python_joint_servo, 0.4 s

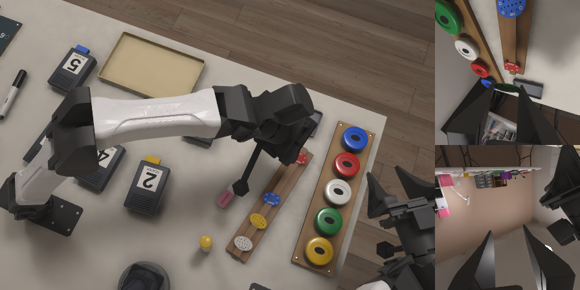R joints -42 -36 145 -1 15 -25, 339 -337 212, 83 55 -8, -56 82 -11, 48. L joints 56 40 64 41 90 34, 354 -170 92, 34 -48 -81, 42 85 -33, 39. Camera 58 -139 881, 31 13 -94, 38 -92 0
right.servo_j([-0.738, -0.625, 2.538, -0.010, 0.258, -0.428])
right.gripper.move(0.048)
left.servo_j([0.969, 0.690, 1.112, 0.711, 1.577, 0.596])
left.gripper.move(0.039)

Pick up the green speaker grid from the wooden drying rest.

left.servo_j([0.847, 0.590, 1.295, 0.507, 1.308, 0.650])
left.gripper.move(0.036)
